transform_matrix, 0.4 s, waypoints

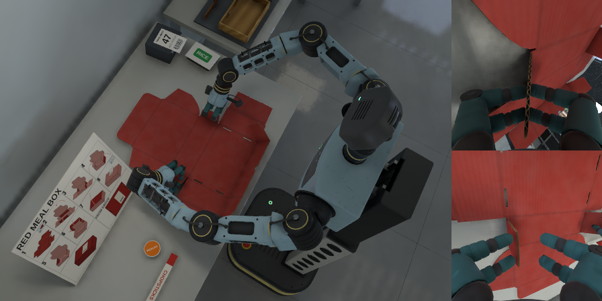R 516 -83 77, -3 39 -92, -9 92 39, 34, tips 19 -25 109, 19 25 110, -19 25 110, -19 -24 110. L 491 173 31, -36 -57 -74, 8 -80 59, 0, tips 19 9 106, 19 -5 103, -19 -6 104, -19 7 104. Base. Camera 229 621 1594, 10 -37 -92, -85 -51 11
right matrix: -0.995 -0.089 -0.033 0.516 -0.095 0.918 0.386 -0.083 -0.004 0.387 -0.922 0.077; gripper: 0.034; thumb: 0.019 -0.025 0.109; index: 0.019 0.025 0.110; middle: -0.019 0.025 0.110; ring: -0.019 -0.024 0.110
left matrix: 0.931 0.078 -0.355 0.491 -0.152 -0.805 -0.574 0.173 -0.331 0.588 -0.738 0.031; gripper: 0.000; thumb: 0.019 0.009 0.106; index: 0.019 -0.005 0.103; middle: -0.019 -0.006 0.104; ring: -0.019 0.007 0.104
base: 0.000 0.000 0.000

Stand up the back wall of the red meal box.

right matrix: -0.991 -0.119 -0.060 0.462 -0.133 0.876 0.463 -0.195 -0.002 0.467 -0.884 0.070; middle: -0.019 0.026 0.110; ring: -0.019 -0.025 0.110
left matrix: 0.932 0.077 -0.353 0.491 -0.150 -0.806 -0.572 0.173 -0.329 0.586 -0.740 0.032; thumb: 0.019 0.003 0.101; index: 0.019 0.003 0.096; middle: -0.019 0.003 0.096; ring: -0.019 -0.003 0.096
